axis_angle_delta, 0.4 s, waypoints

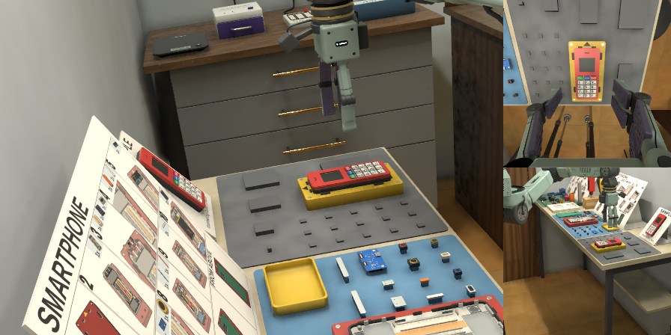R 670 -67 900, 0 0 -100, 7 -100 0, 76. Base. Camera 801 934 1259, 2 -92 -39, -99 4 -14

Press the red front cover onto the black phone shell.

done
